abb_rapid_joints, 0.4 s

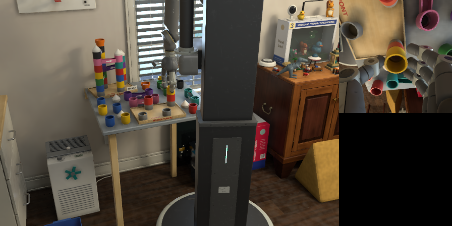R joints -30 50 -2 119 6 12 8, 445 204 842, 1 0 -100, 99 15 1, 43, tips 0 -33 176, 30 30 178, 0 33 178, -30 30 178. Torso joints 893. Base. Camera -1356 247 1526, 91 -2 -42, -2 -100 -1
MoveAbsJ [-30.0,49.9,-2.2,119.3,5.7,12.2,8.3], vmax, fine, tool0;
g_MoveTo 43.4;
Set_thumb [0.0,-33.4,176.2];
Set_index [30.3,30.2,177.8];
Set_middle [0.0,33.3,178.5];
Set_ring [-30.3,30.2,177.8];
Set_torso [892.5];
Set_base [0.0,0.0,0.0];

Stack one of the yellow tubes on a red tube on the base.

MoveAbsJ [-30.1,46.9,-2.7,119.9,4.5,15.0,7.4], vmax, fine, tool0;
g_MoveTo 56.9;
Set_thumb [0.0,-41.9,176.2];
Set_index [30.3,38.7,177.8];
Set_middle [0.0,39.0,178.5];
Set_ring [-30.3,38.7,177.8];
